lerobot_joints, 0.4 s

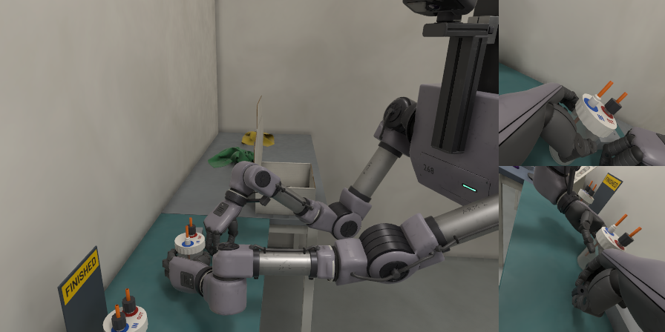R joints 24 2 104 18 -94 -21, 567 -231 35, 0 0 -100, 88 47 0, 15, tips 15 32 124, 22 62 125, 5 63 125, -12 42 56, -27 39 51. L joints 50 -20 39 61 -53 0, 660 -180 73, -26 -93 -27, -96 27 -1, 56, tips 16 -13 124, 24 -83 125, 5 -85 125, -14 -83 121, -34 -77 109. Torso joints 406. Base. Camera 732 624 594, -25 -91 -33, -96 27 0
{"right_j1.pos": 24.1, "right_j2.pos": 1.9, "right_j3.pos": 104.0, "right_j4.pos": 18.4, "right_j5.pos": -94.2, "right_j6.pos": -21.1, "right_grip.pos": 16, "right_thumb_x.pos": 14.7, "right_thumb_y.pos": 32.2, "right_thumb_z.pos": 124.2, "right_index_x.pos": 21.8, "right_index_y.pos": 61.7, "right_index_z.pos": 125.3, "right_middle_x.pos": 5.0, "right_middle_y.pos": 62.8, "right_middle_z.pos": 125.1, "right_ring_x.pos": -11.7, "right_ring_y.pos": 42.2, "right_ring_z.pos": 56.5, "right_little_x.pos": -27.4, "right_little_y.pos": 38.7, "right_little_z.pos": 51.3, "left_j1.pos": 50.5, "left_j2.pos": -20.0, "left_j3.pos": 38.6, "left_j4.pos": 61.3, "left_j5.pos": -53.4, "left_j6.pos": 0.5, "left_grip.pos": 58, "left_thumb_x.pos": 15.7, "left_thumb_y.pos": -13.2, "left_thumb_z.pos": 124.2, "left_index_x.pos": 23.8, "left_index_y.pos": -83.4, "left_index_z.pos": 125.5, "left_middle_x.pos": 5.0, "left_middle_y.pos": -84.7, "left_middle_z.pos": 125.0, "left_ring_x.pos": -14.0, "left_ring_y.pos": -83.4, "left_ring_z.pos": 121.4, "left_little_x.pos": -34.4, "left_little_y.pos": -77.3, "left_little_z.pos": 109.1, "t1.pos": 406.5, "forward.pos": 0.0, "left.pos": 0.0, "turn_left.pos": 0.0}

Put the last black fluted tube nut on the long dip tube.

{"right_j1.pos": 33.1, "right_j2.pos": 2.3, "right_j3.pos": 108.4, "right_j4.pos": 19.8, "right_j5.pos": -107.2, "right_j6.pos": -17.5, "right_grip.pos": 0, "right_thumb_x.pos": 16.9, "right_thumb_y.pos": 46.1, "right_thumb_z.pos": 119.8, "right_index_x.pos": 20.7, "right_index_y.pos": 54.5, "right_index_z.pos": 123.1, "right_middle_x.pos": 5.0, "right_middle_y.pos": 55.8, "right_middle_z.pos": 122.2, "right_ring_x.pos": -11.6, "right_ring_y.pos": 42.2, "right_ring_z.pos": 56.4, "right_little_x.pos": -27.3, "right_little_y.pos": 39.2, "right_little_z.pos": 50.9, "left_j1.pos": 50.1, "left_j2.pos": -20.0, "left_j3.pos": 38.7, "left_j4.pos": 60.7, "left_j5.pos": -53.6, "left_j6.pos": 1.2, "left_grip.pos": 43, "left_thumb_x.pos": 23.1, "left_thumb_y.pos": -72.2, "left_thumb_z.pos": 97.1, "left_index_x.pos": 21.8, "left_index_y.pos": -49.5, "left_index_z.pos": 117.5, "left_middle_x.pos": 4.0, "left_middle_y.pos": -62.9, "left_middle_z.pos": 120.3, "left_ring_x.pos": -16.0, "left_ring_y.pos": -74.4, "left_ring_z.pos": 120.5, "left_little_x.pos": -34.0, "left_little_y.pos": -77.2, "left_little_z.pos": 109.1, "t1.pos": 406.2, "forward.pos": 0.0, "left.pos": 0.0, "turn_left.pos": 0.0}
